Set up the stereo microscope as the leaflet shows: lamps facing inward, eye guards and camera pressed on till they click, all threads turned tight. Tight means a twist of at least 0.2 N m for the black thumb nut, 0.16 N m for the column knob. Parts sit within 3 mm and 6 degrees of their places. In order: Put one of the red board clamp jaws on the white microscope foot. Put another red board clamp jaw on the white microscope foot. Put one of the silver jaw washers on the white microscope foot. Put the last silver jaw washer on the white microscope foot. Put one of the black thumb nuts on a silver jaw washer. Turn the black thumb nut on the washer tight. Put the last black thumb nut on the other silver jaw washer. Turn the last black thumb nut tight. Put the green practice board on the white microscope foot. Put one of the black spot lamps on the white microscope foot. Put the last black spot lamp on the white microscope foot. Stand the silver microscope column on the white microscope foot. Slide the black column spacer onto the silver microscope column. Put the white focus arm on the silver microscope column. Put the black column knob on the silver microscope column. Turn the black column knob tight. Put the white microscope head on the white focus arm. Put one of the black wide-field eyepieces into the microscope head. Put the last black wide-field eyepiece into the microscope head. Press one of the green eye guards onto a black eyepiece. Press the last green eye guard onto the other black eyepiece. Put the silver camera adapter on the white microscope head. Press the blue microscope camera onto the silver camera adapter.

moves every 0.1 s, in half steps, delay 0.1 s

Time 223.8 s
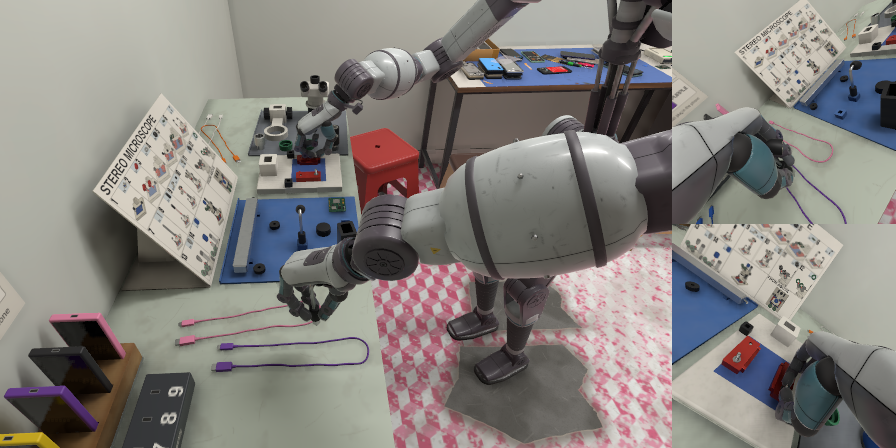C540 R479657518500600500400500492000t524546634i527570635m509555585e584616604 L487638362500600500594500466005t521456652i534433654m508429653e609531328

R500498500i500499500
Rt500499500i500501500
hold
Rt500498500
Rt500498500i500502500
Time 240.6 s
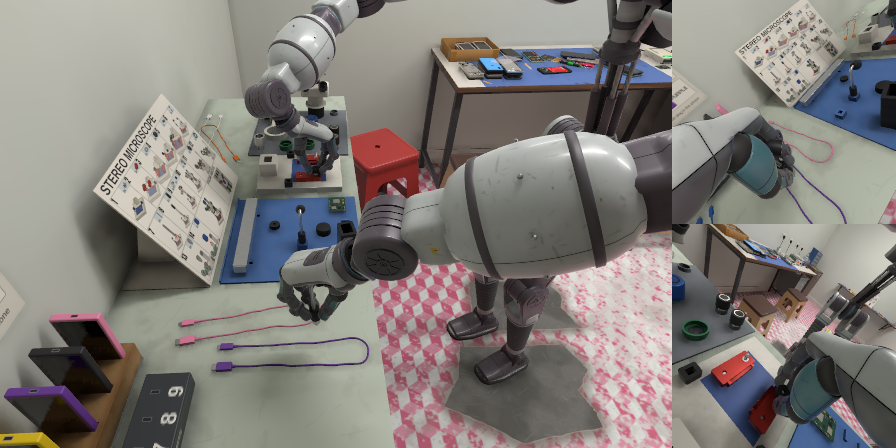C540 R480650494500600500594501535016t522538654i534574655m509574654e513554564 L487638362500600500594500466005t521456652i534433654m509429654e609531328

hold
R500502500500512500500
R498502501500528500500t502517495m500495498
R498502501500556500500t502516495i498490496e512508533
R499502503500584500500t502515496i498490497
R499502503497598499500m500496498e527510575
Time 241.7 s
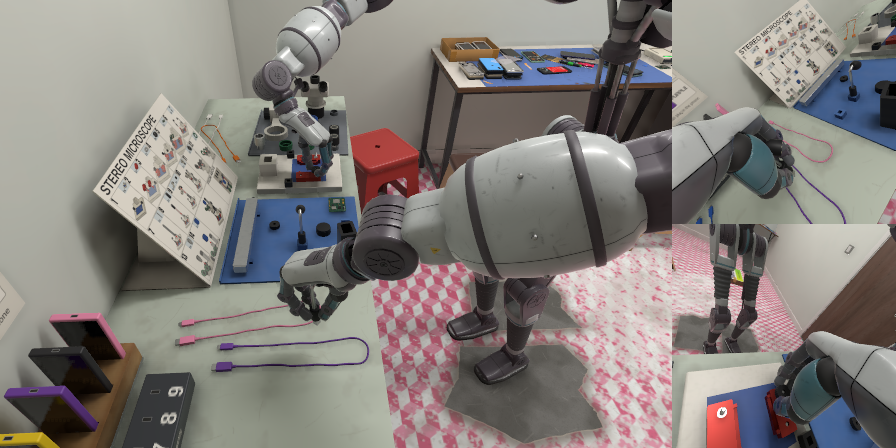C540 R480650494500600502566501425016t520538653i534574655m510576654e524555593 L487638362500600500594500466005t521456652i534433654m509429654e609531328

R499502503496592500500t504514496e543480579
R498502501496584500500
R500502500497572502500e524466544
R500502500497558502500
R500502500498548501500
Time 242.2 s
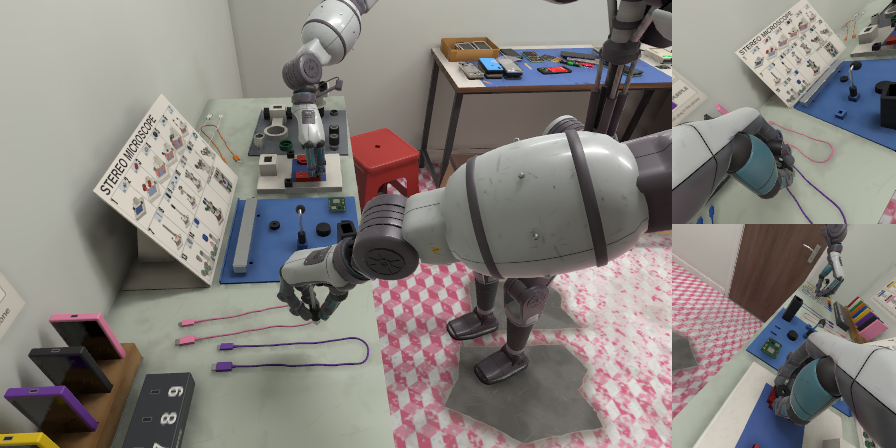C540 R480650494500600501502501400016t521538653i534574655m510575654e531550606 L487638362500600500594500466005t521456652i534433654m509429654e609531328

R500502500498544501500e503470512
R500502500498544501500
R500502500498544501500e504484510
R500502500500542500500
R500502500501542502500
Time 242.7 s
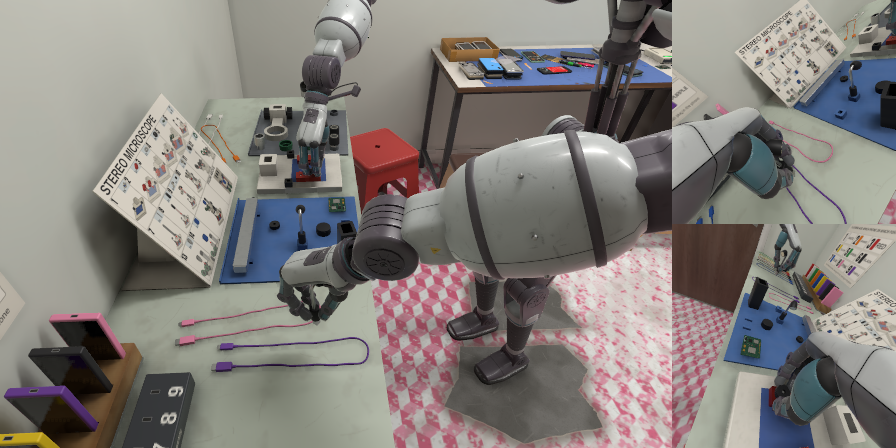C540 R480650494500600500460500408016t521538653i534574655m510575654e532544609 L487638362500600500594500466005t521456652i534433654m509429654e609531328

R500502500501544502500
R500502500501548502500
R500502500501558502500
R500502500499568503500e508544495
R500502500499580503500
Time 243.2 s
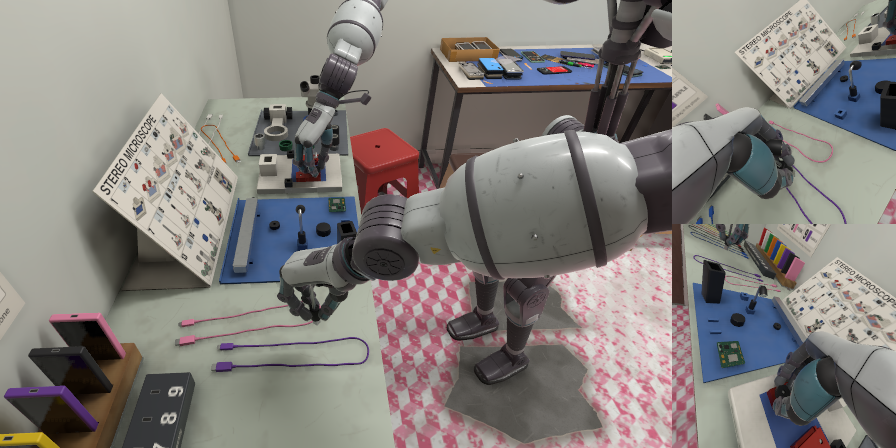C540 R480650494501600500425501434016t521538653i534574655m510575654e536552612 L487638362500600500594500466005t521456652i534433654m509429654e609531328

R499502498501590502500t505515497
R499502498503598501500e475552442
R499502498503600501500
R499502498503600501500e466552417 Lt506475490i496513494
R499502498503600501500
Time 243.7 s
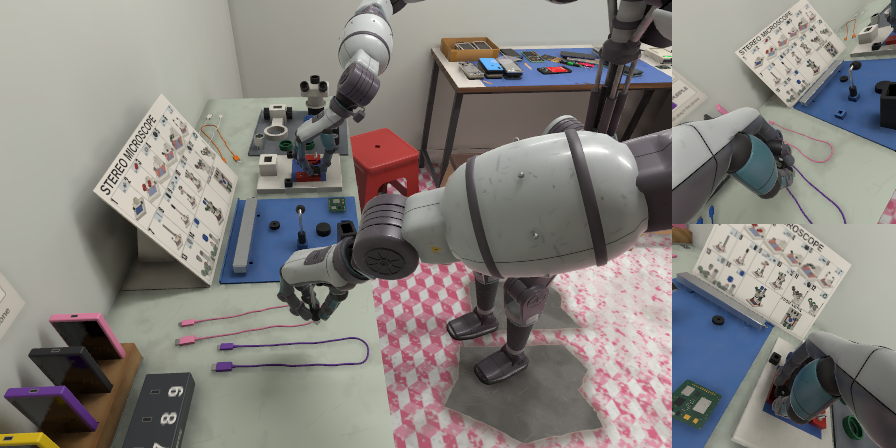C540 R480650495500600498400501509017t521537654i534574655m510575654e533564601 L487638362500600500594500466005t521456652i534433654m509429654e609531328

R499502498504600500500e470556405
R499502498506600498500
R499502498506578498500
R499502498504540500500 Lt504477491
Re494500483
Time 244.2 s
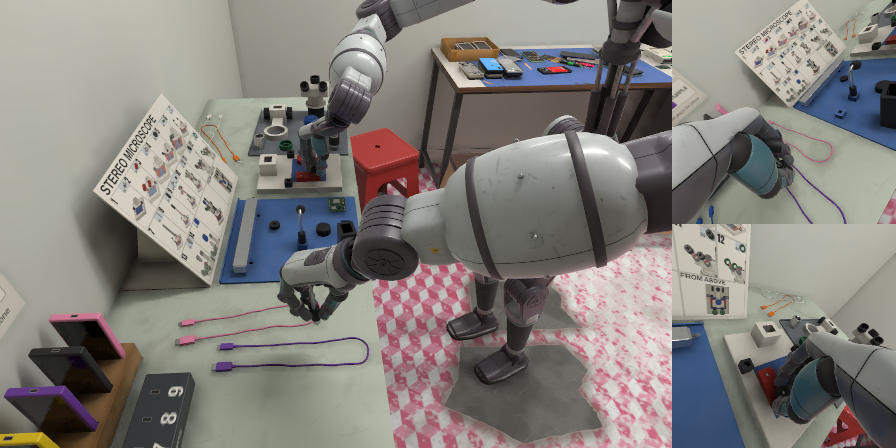C540 R480650494500600499442501581016t521538654i534573655m510575654e528578581 L487638361500600500594500466005t522456652i533431654m509429654e609531328

hold
hold
hold
R498500501502506499500t503508498i499496499m500498499
R498498501502510499500t500499500i500499500m500499500
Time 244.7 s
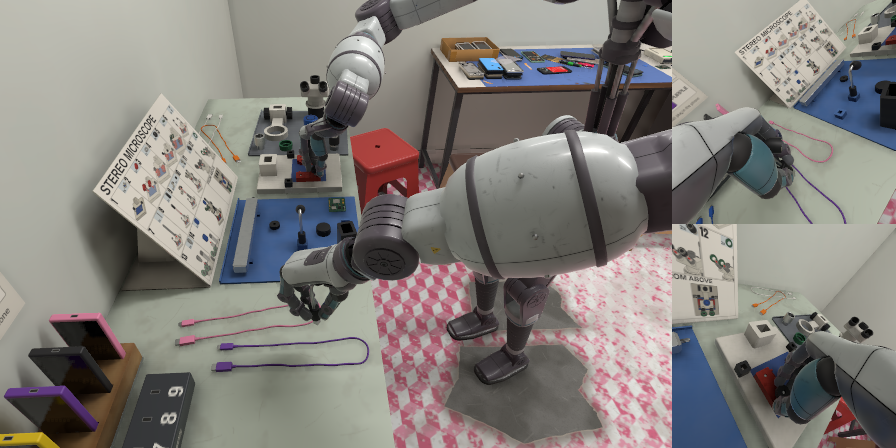C540 R480650494499600500446500584016t521538654i534573655m510575654e527578579 L487638362500600500594500466005t522456652i533431654m509429654e609531328

R500498500502508499500i500501500m500501500
R500500500502500499500
R500500500500486500500t501500500i500501500m500501500
R500500500500466500500t501499500i500501500m500502500
R500500500500434500500t501495500i500505500m500506500
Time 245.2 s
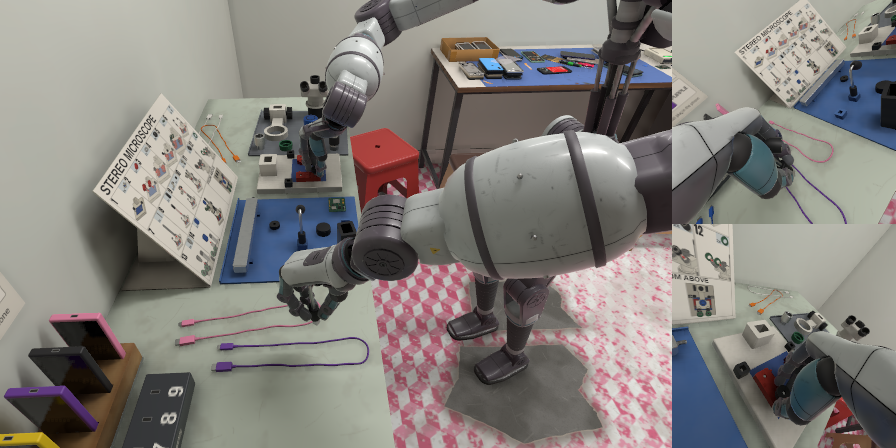C540 R480650494499600500444499583021t521535654i534575655m510577654e527578580 L487638361500600500594500466005t522456652i533431654m509429654e609531328

R498500501499408498500t500494499i500509499m500508500e512446578
R502500503499396498500t500497499m500505500
R502498503497392499500t500500499e530440595
R504500502497392499500i500501500
R501498502497394499500t500501500e536440582
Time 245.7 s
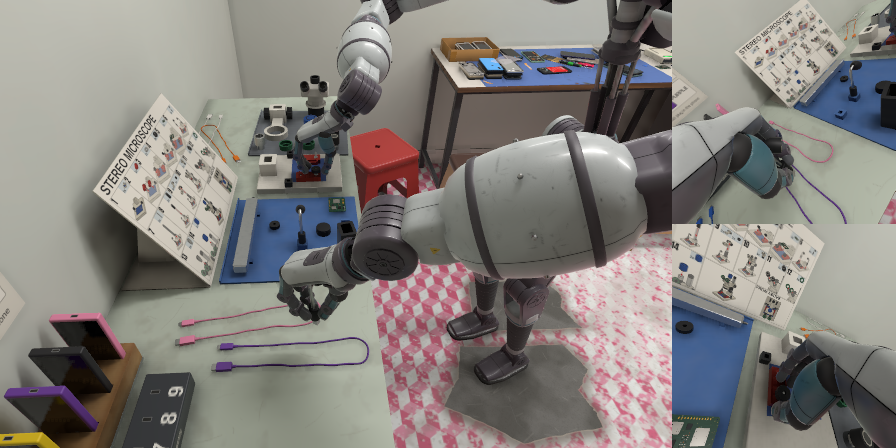C540 R480650494500600502401500512033t521531653i534584654m510584654e532564601 L487638362500600500594500466005t522456652i533431654m509429654e609531328

R501498502497400499500
R498496501494408499500 Lt503477491i497514494
R501502502494420499500e509454532
R499500503496434498500
R498498501496444498500
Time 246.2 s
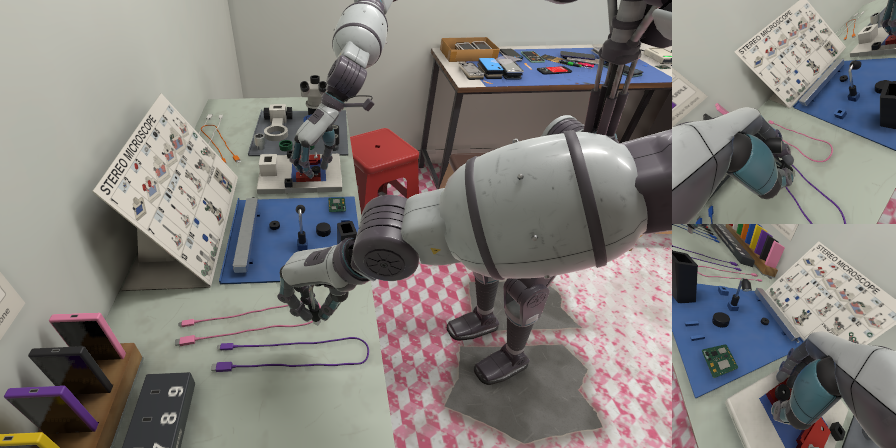C540 R480651494499600502424500435032t521532653i534584654m510584654e536551611 L487638362500600500594500466005t522456652i533431654m509429654e609532328

R497496499496446498500
R498500501499450498500
R497500499499454498500e474452478
R498500501499458498500
R496498500499460498500
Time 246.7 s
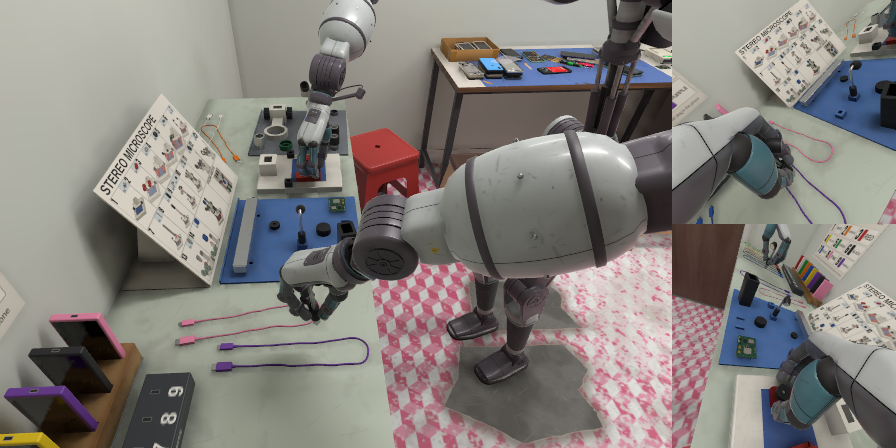C540 R480650494499600500461500408032t521532653i534584654m510584654e531541608 L487638362500600500594500466005t522456652i533431654m509429654e609531328

R500500500501460497500
R499498498499456498500e499532491
R500498500500448500500
R501502502500442500500
R499500498499438498500
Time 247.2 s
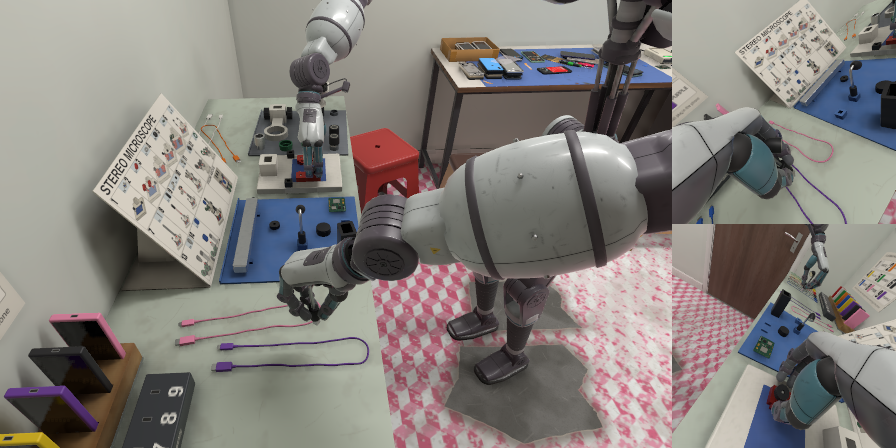C540 R480650495499600500497500400032t521532653i534584654m510584654e530545606 L487638362500600500594500466005t522456652i533431654m509429654e609531328

R498500497501424497500e470528446 Lt502477491
R499500498502406499500
R499500498503396501500e452516407
R499502498504394500500
R498498497504392500500e451500394
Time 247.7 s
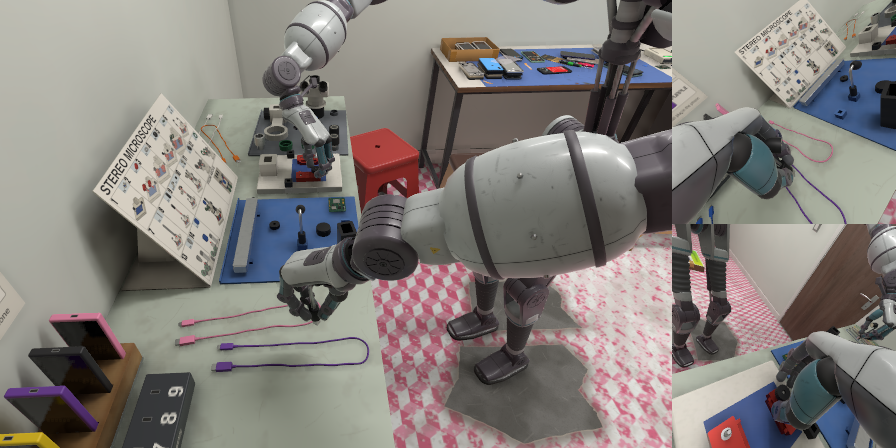C540 R480650495499600498567500425032t521532653i534584654m510584654e523553592 L487638362500600500594500466005t522456652i533431654m509429654e609531328

R502502499504392500500
R498502501504392500500e464492402
R497498499506392501500
R497498499506392501500e475478421
R500502500507396503500
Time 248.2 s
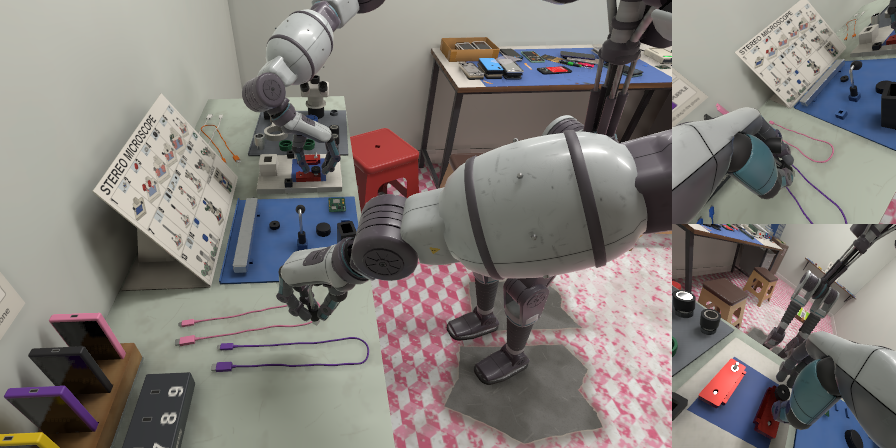C540 R480650494500600497599500515032t521532653i534584654m510584654e513552568 L487638361500600500594500466005t522456652i533431654m509429654e609531328

R498498501507428503500
R498498501504470502500
R498500501
hold
hold
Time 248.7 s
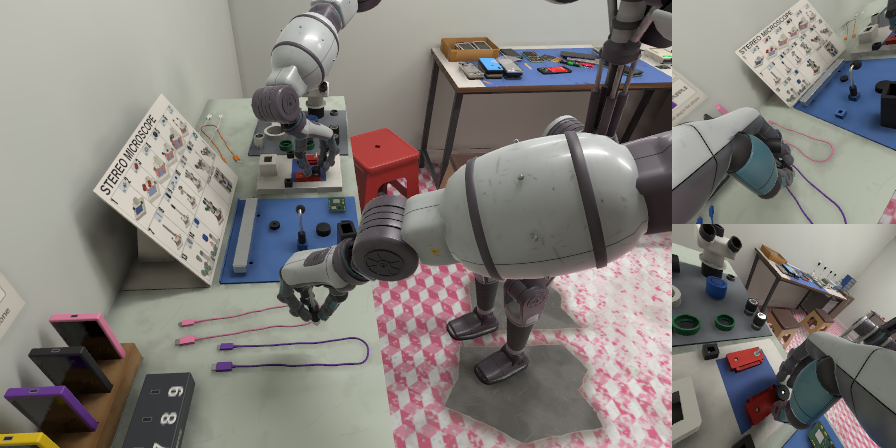C540 R480650494500600499579500562032t521532653i534584654m510584654e511549560 L487638362500600500594500466005t522456652i533431654m509429654e609531328

hold
R500500500501494502500t500503500i499497500m499498500
R500500500500488500500t500505500i499495500m499495500
Ri500495500
Rt500504500i500495500m500496500
